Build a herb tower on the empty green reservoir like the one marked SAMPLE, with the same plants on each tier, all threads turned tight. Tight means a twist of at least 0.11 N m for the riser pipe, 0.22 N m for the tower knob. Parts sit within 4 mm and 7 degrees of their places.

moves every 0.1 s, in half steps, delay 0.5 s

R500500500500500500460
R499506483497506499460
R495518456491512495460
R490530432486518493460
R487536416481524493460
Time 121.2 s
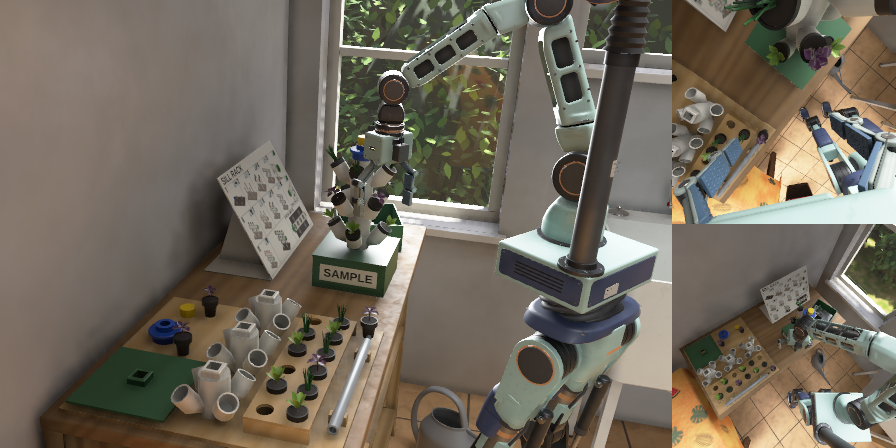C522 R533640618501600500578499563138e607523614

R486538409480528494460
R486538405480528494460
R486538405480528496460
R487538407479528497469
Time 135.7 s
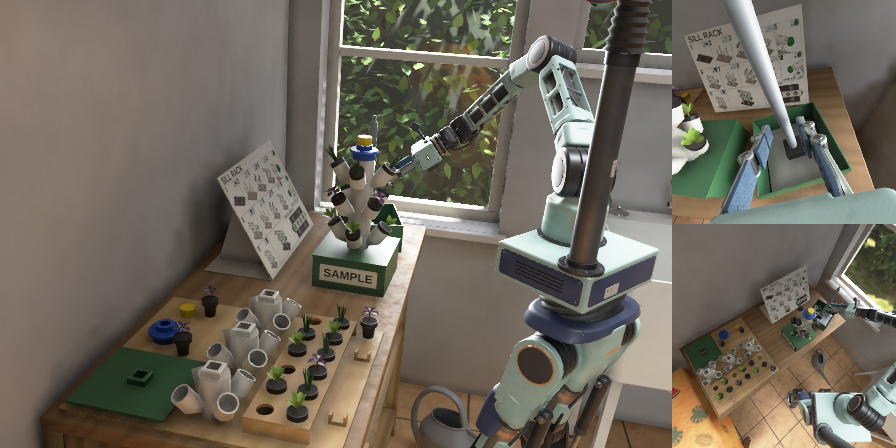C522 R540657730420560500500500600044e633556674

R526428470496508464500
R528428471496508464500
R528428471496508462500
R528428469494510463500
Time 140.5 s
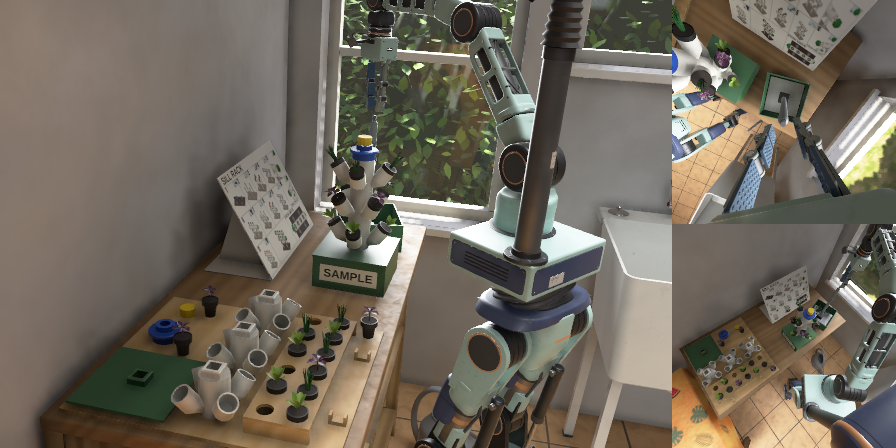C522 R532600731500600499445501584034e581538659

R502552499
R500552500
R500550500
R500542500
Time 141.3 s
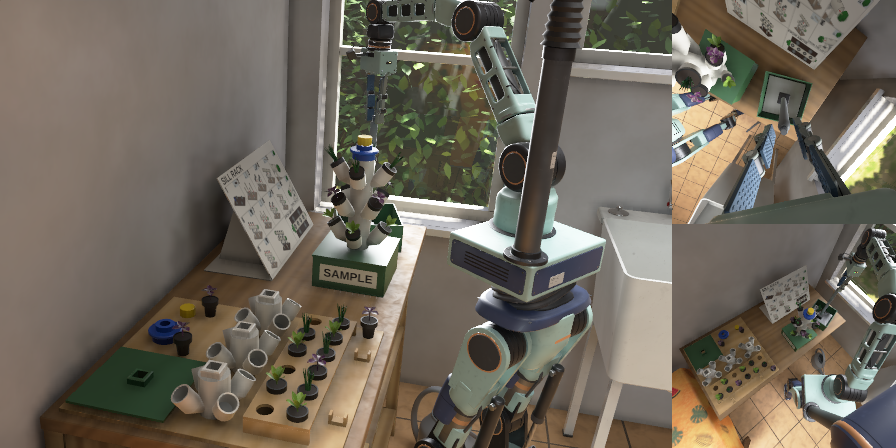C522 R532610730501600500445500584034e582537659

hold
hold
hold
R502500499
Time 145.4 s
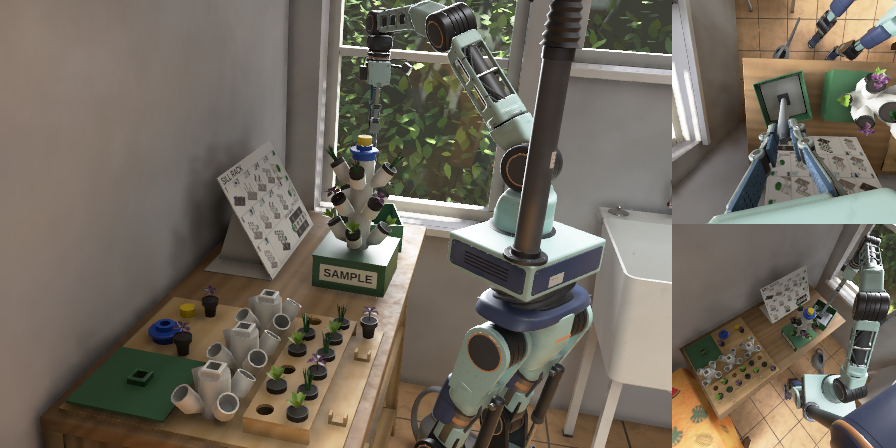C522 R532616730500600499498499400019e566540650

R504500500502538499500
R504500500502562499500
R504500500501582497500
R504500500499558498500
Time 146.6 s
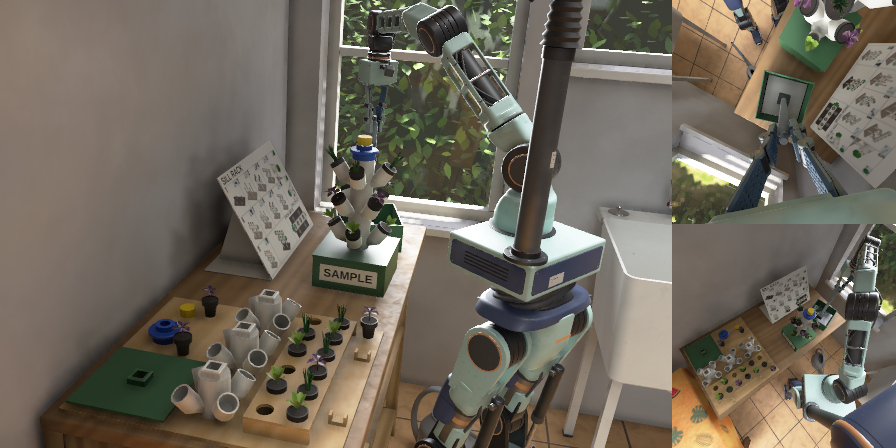C522 R532616730500600500416499445019e561542648

R499500498500454500500
R500500500500414500500
R500500500500394500500
R500498500500390500500
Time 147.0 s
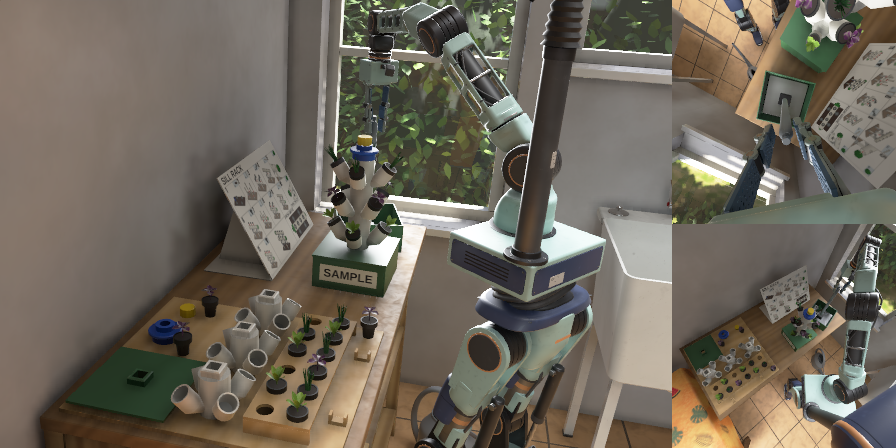C522 R532616730500600500416500446034e561543648

R500500500500390500500
R500500500500392500500
R500500500500390500500
R500500500500392500500
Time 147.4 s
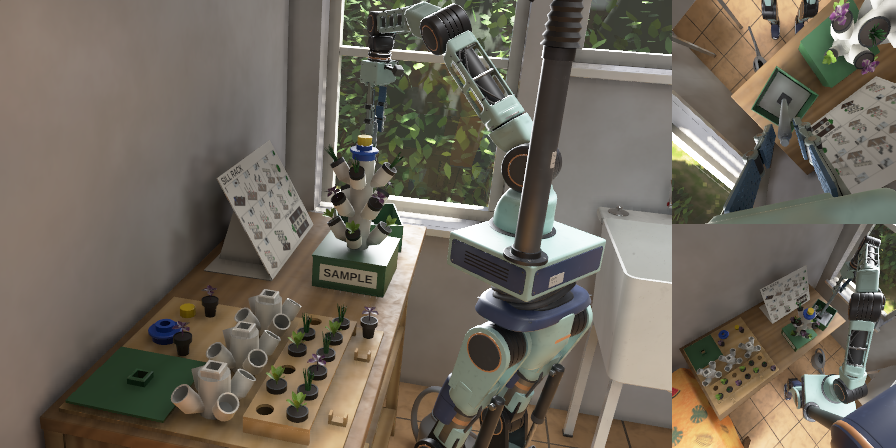C522 R532616730500600500447500415034e562542648

R500500500500390500500e512496506
R500500500500390500500
R500500500500388500500
R500500500500392500500
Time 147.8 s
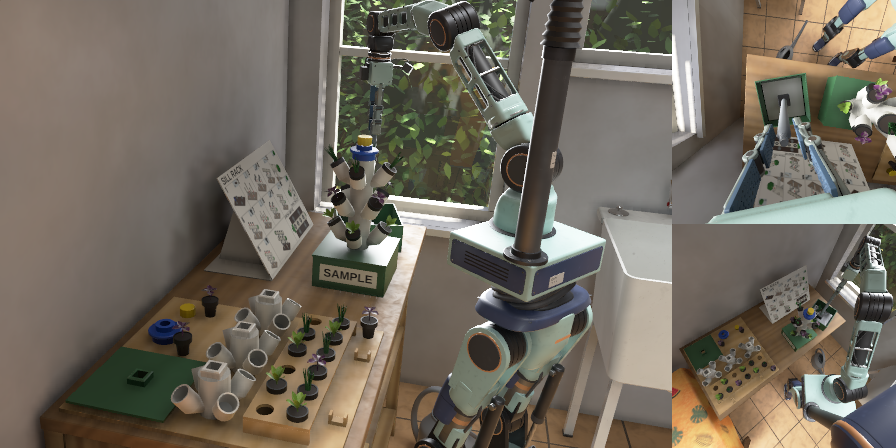C522 R532616730500600500526500404034e567540650

R500500500499390498500
R500500500499392498500
R500500500500392500500
R500498500500390500500
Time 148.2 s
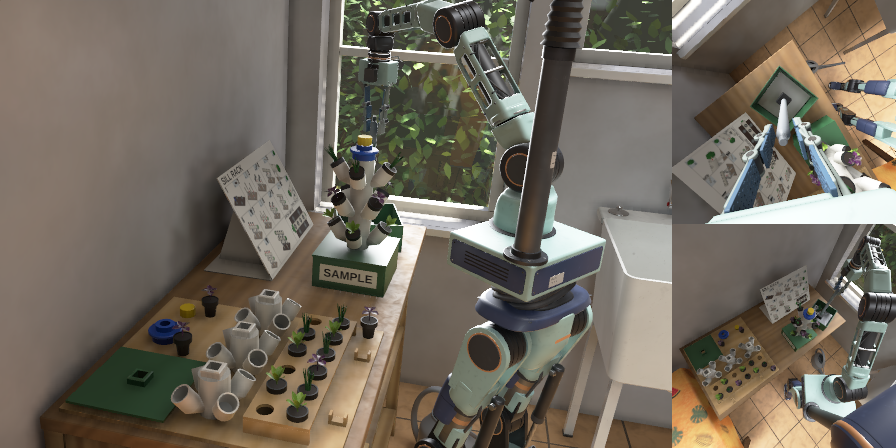C522 R532616730500600500584500446034e570538652

R500498500500390500500
R500500500500390500500
R500502500500390500500
R500500500500392500500
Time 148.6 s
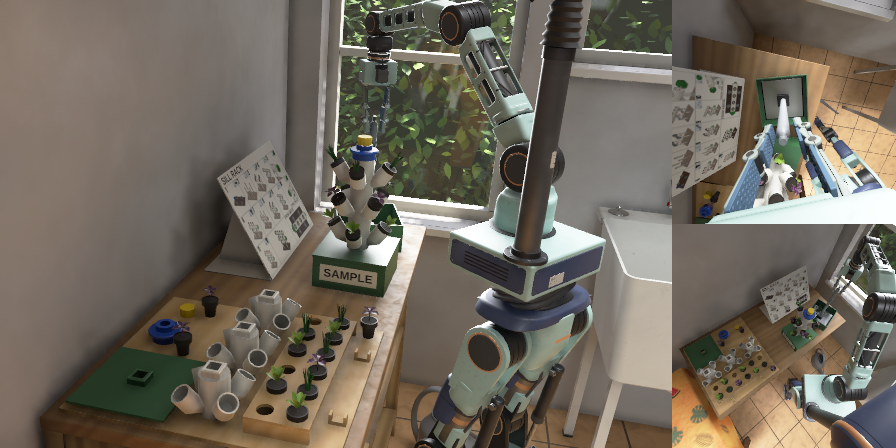C522 R532616730501600500594499534034e574538654

R500500500500392500500
R500500500500392500500
R500500500500390500500
R500500500500390500500
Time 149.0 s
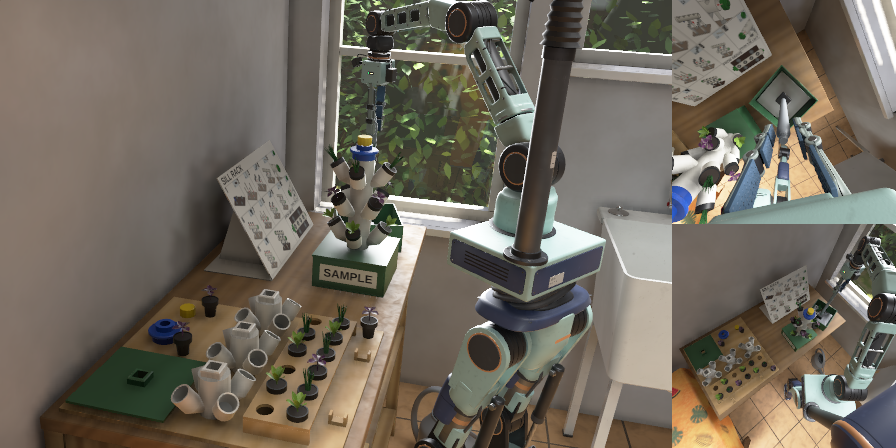C522 R532616730501600500538500592034e578537656

R500500500500390500500
R500500500502390499500
R500500500502392499500
R499500498500392500500
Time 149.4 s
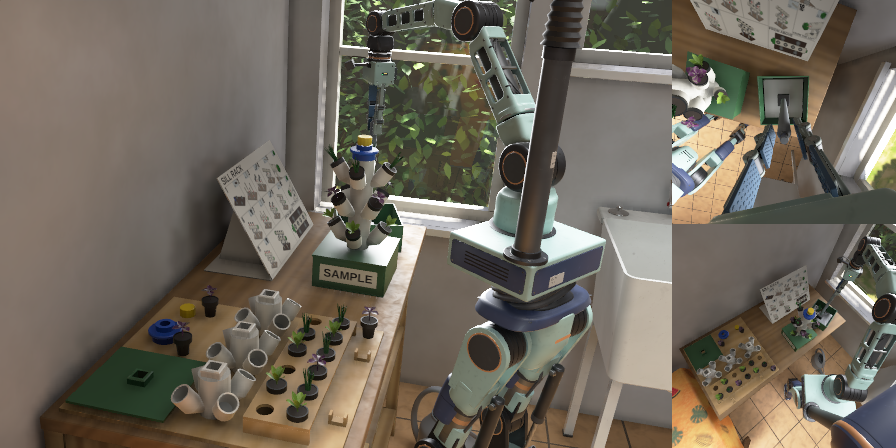C522 R532616730500600500468500595034e582537658

R500500500499390498500
R501500502500400500500
R500500500500436500500
R500500500500476500500
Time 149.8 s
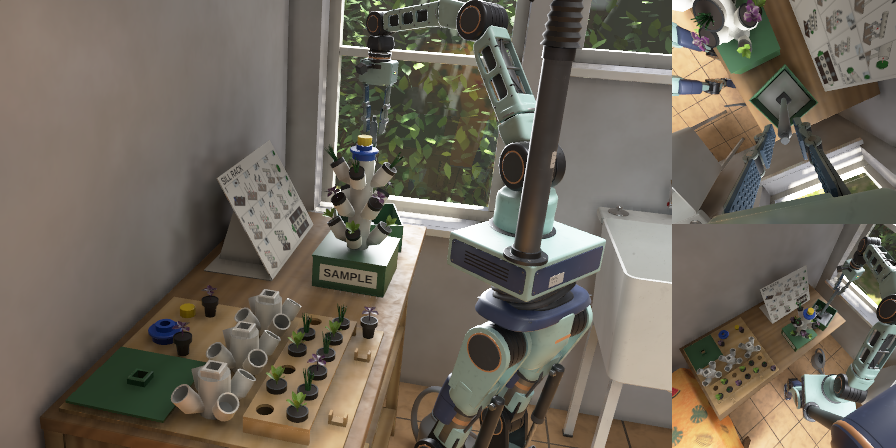C522 R532616730500600501405500532034e585537661

hold
hold
hold
R498500501
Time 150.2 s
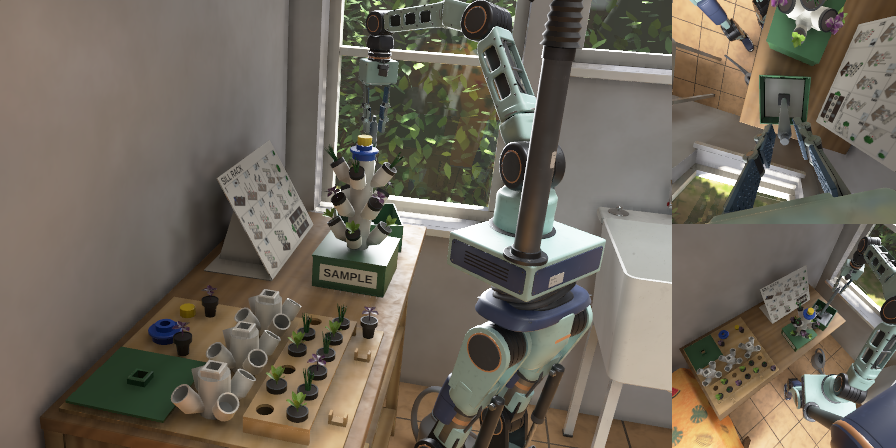C522 R532616730500600500409500458034e588538663

R496500502500500500480
hold
hold
hold
hold
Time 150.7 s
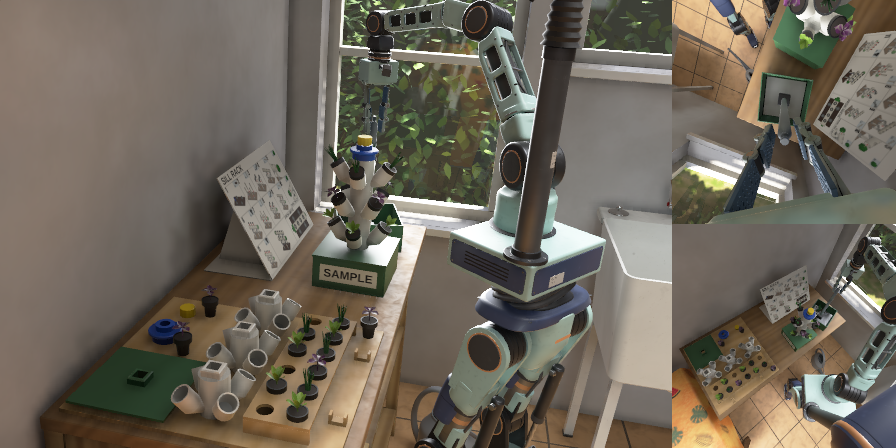C522 R532616730500600500411500454034e589538664

hold
hold
hold
hold
hold
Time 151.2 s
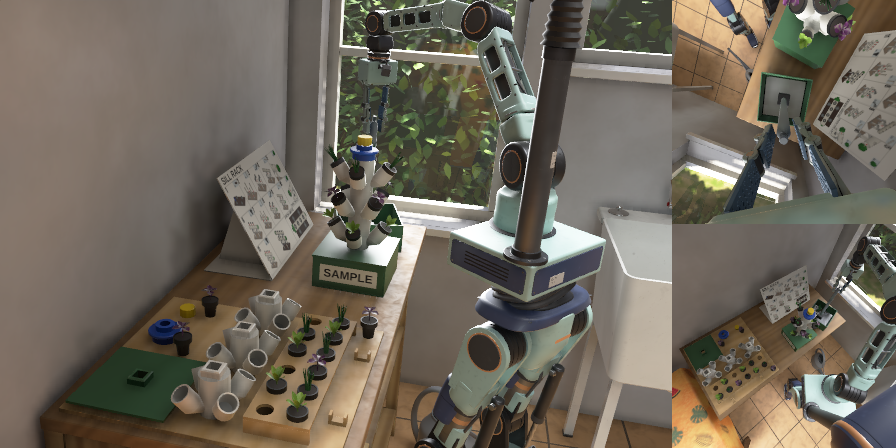C522 R532616731500600500411500454033e588539664

hold
R499500498500500500490
hold
hold
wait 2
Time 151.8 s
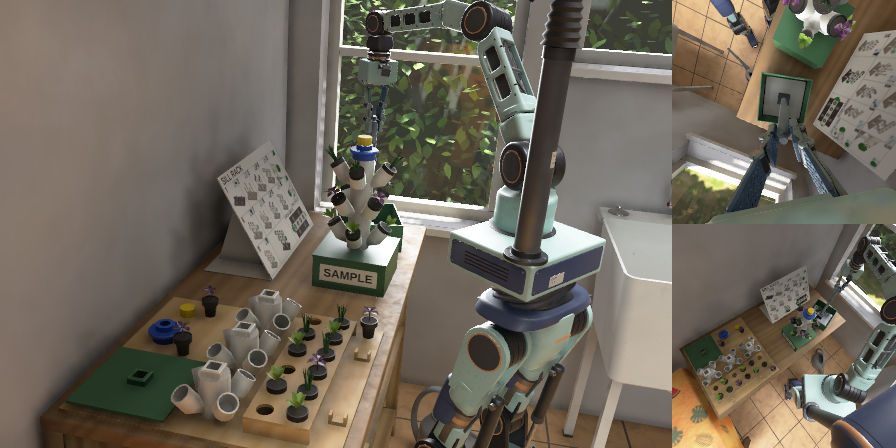C522 R532616731500600500411500454020e588539664

R500500500500546500500
R500500500500592500500
R499502498500608500500
R499502498500610500500
R499502498500608500500
R497502499500608500500
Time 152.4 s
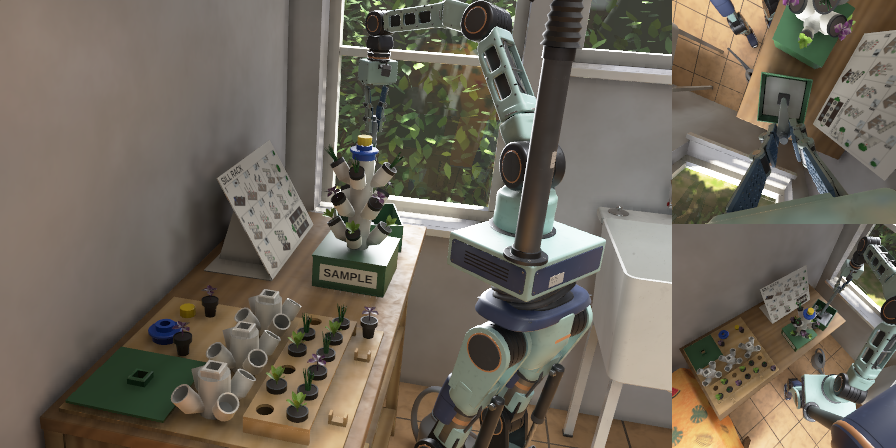C522 R532616731500600500411500454019e588538664

R497502499501610502500
R497502499501610502500
R498502501501610502500e480500485
R498500501501610502500
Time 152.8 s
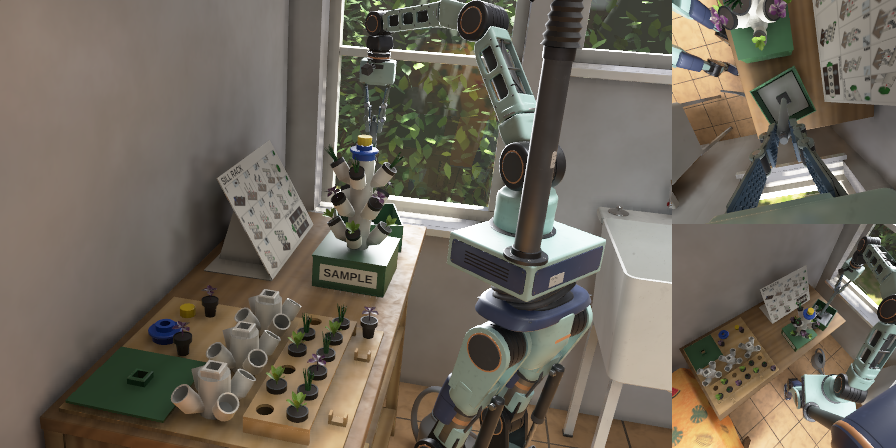C522 R532616731501600500404500527019e585538662

R498500501500610500500
R496500502500606500500
R496500502500578500500
R496500502501552502500
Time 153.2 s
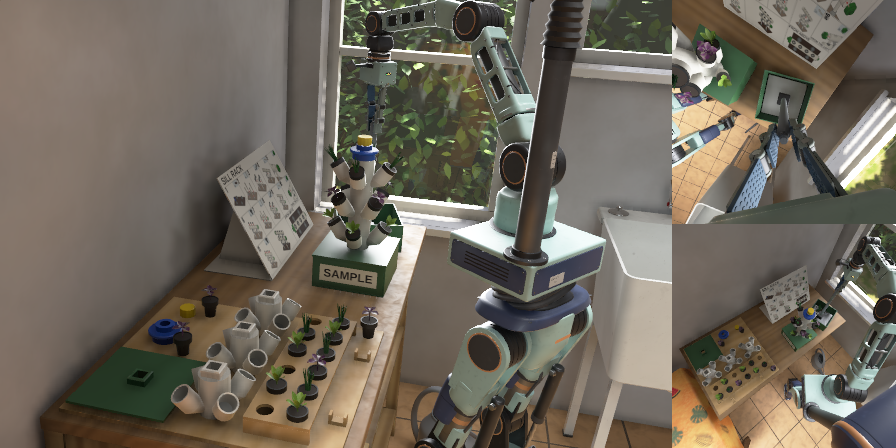C522 R532616730501600500453500588019e582537659

R496500502501538502500
R497500504500536500500
R497500504500536500500
R497500504501540502500
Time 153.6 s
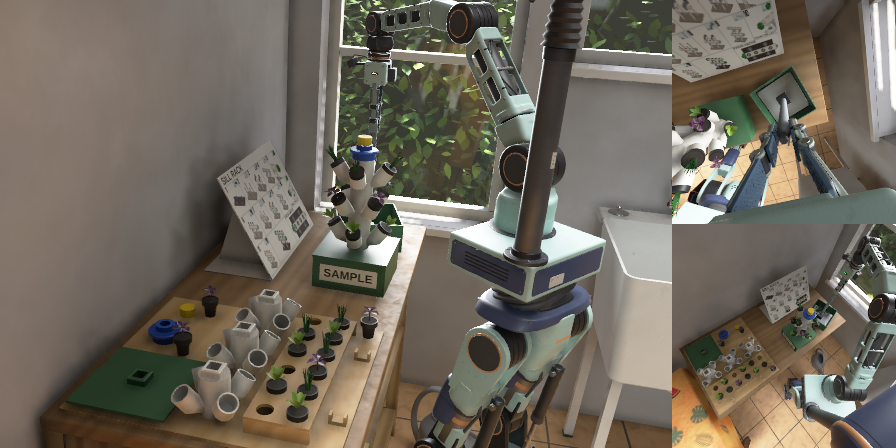C522 R532616730501600500532500595019e578538657

R499500503503566501500
R499500503503594501500
R499500503503608501500
R499500503500610500500
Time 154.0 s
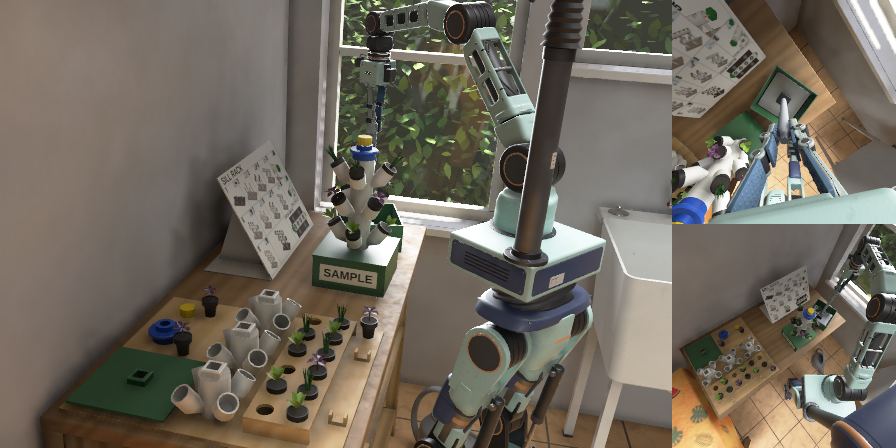C522 R532616730501600499563500578019e577538656

R500500504500610500500
R500500504502606499500
R500500504502578499500
R502500504502550499500
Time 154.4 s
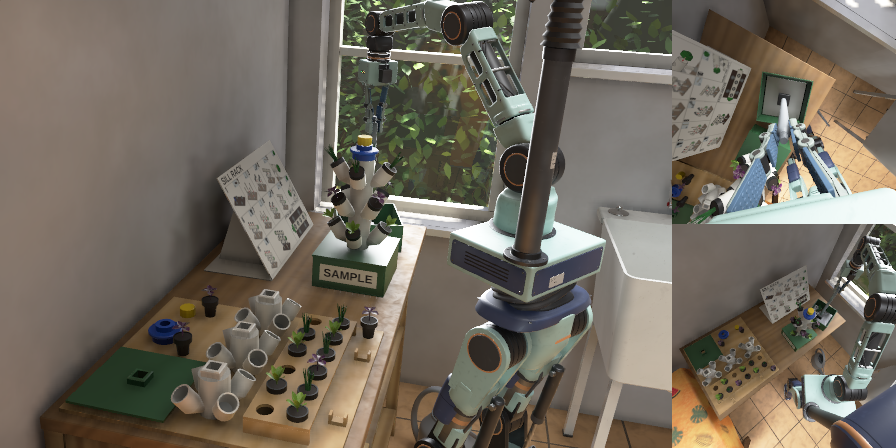C522 R532616730501600500592500540019e575538655

R502500504502538499500
R502500504502536499500
R502500504502536499500
R502500504502542499500
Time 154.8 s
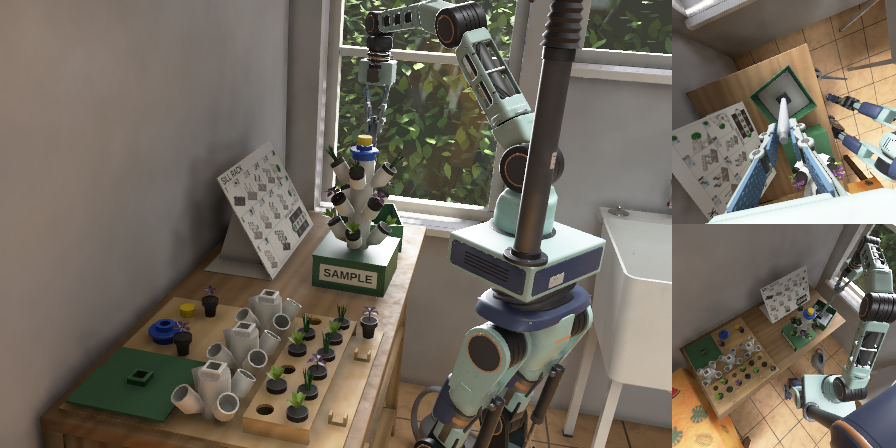C522 R532616730501600499592499460019e571539653

R502500504503566501500
R502500504503594501500
R502500504502606499500
R503500501502608499500
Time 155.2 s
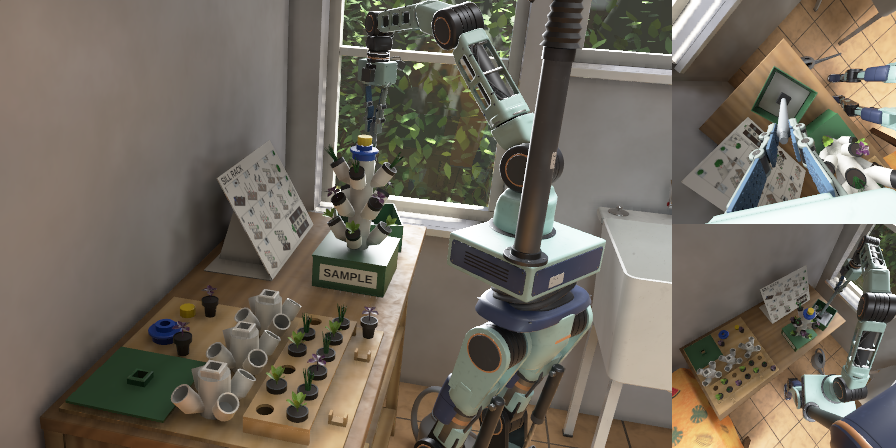C522 R531616730501600499573499432019e570539652

R503500501502610499500e475506485
R503500501502610499500
R503500501502608499500
R503500501502600499500
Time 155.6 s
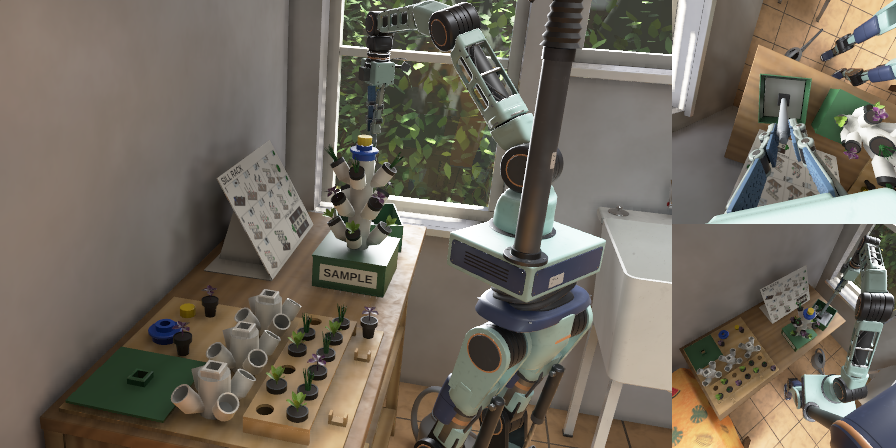C522 R531616730500600499541499409019e567540651

R503500501502566499500
hold
hold
hold
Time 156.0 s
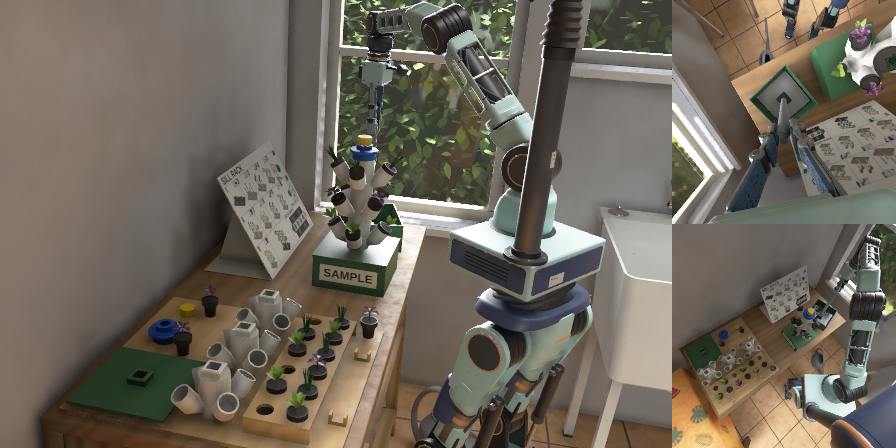C522 R531616730500600499461499408019e563542649

R500500500499500498514
hold
hold
hold
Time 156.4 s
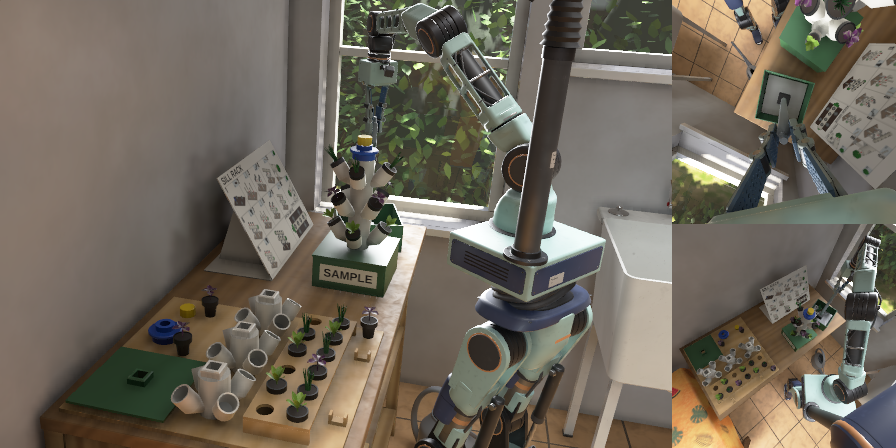C522 R532616730500600500417500445019e560543648

hold
R500500500
R500500500500476500500
R500500500500432500500
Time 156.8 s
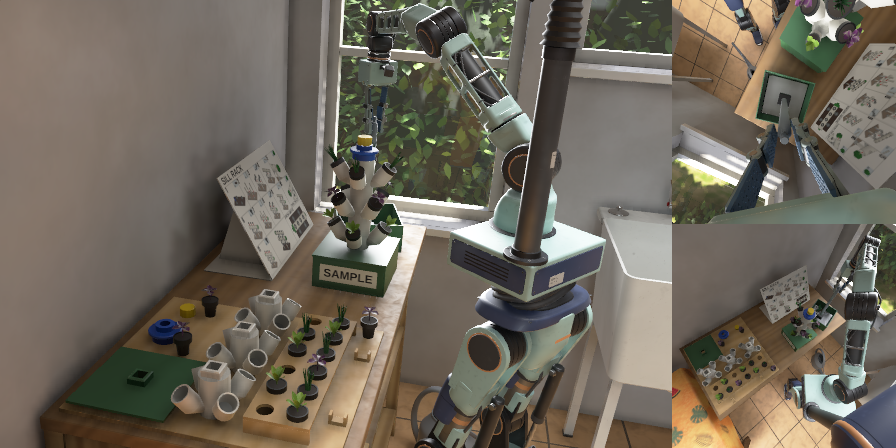C522 R532616731500600499416500445032e560543648

R500500500500402500500
R500500500500392500500
R500500500500390500500
R500500500500390500500
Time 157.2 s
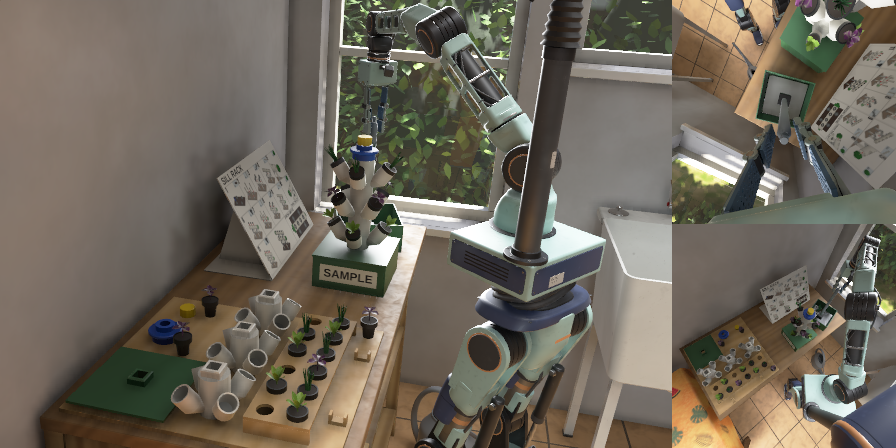C522 R532616731500600500418500443034e560543648

R500500500500392500500
R500500500500392500500
R500500500500390500500
R500500500500390500500
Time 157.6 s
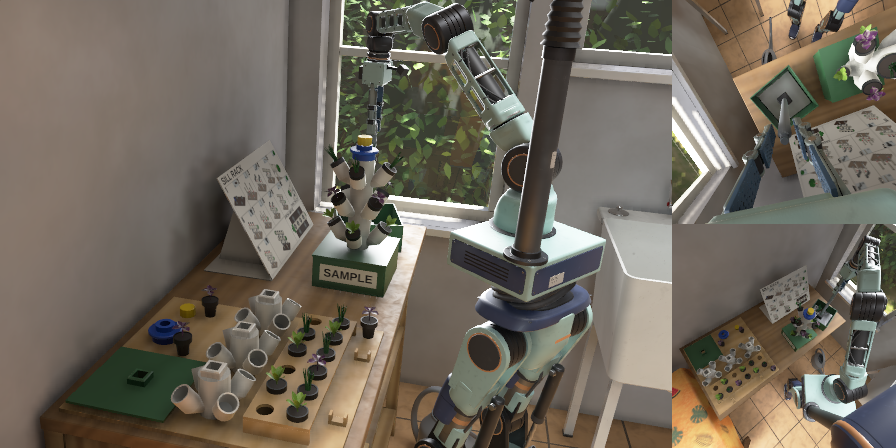C522 R532616731500600500476500403034e564541649

R500498500499392498500
R500500500499392498500
R500500500500390500500
R500500500500392500500
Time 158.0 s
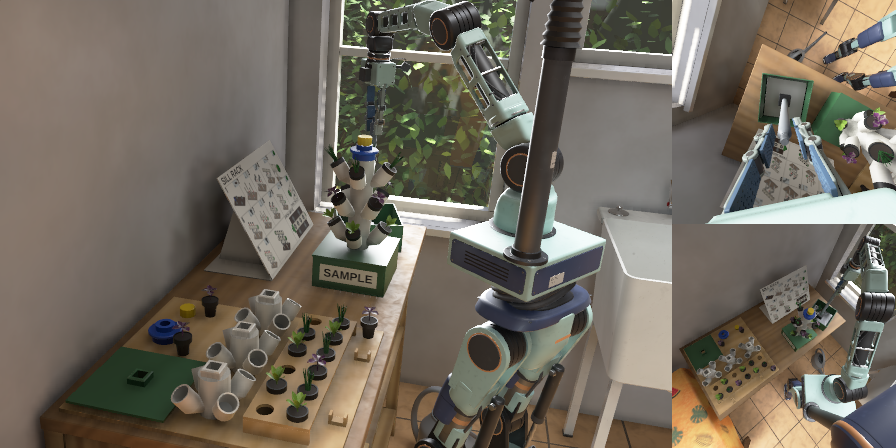C522 R532617730500600500546500411034e568539651

R500500500500390500500
R500500500500390500500e510500506
R500500500500390500500
R499500498499390498500
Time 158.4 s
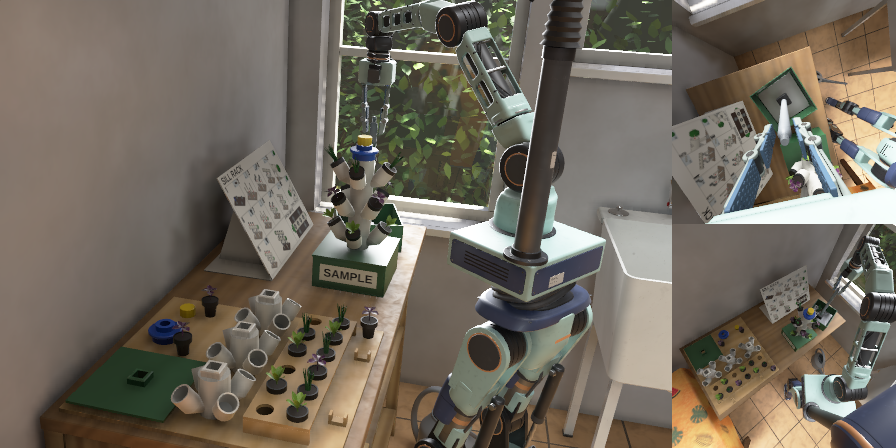C522 R532616731501600500596499474034e572538653

R500500500499392498500
R500500500500390500500
R500500500500392500500
R500500500500390500500
